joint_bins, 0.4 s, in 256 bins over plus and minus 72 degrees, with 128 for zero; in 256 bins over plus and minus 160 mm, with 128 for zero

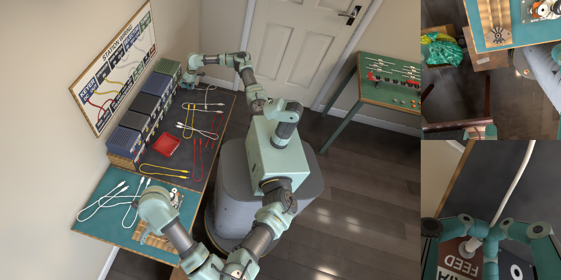R joints 76 89 -89 77 112 -76 -65, 384 -688 23, 20 -8 -98, 27 96 -2, 0, tips 0 -10 132, 0 1 132, -9 5 132. L joints 121 48 -93 97 -118 136 -90, 457 281 311, 0 0 -100, 0 -100 0, 142, tips 0 82 147, 71 -41 147, -71 -41 147. Torso joints 259. Base. Camera 359 513 1190, -8 -56 -83, -100 6 5

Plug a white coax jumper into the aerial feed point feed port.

124 137 125 142 113 156 130 22 128 132 125 124 126 122 132 126 123 128 128 128 128 128 128 128 255 128 128 128 128 128 128 128 128 128 128 128 128 128
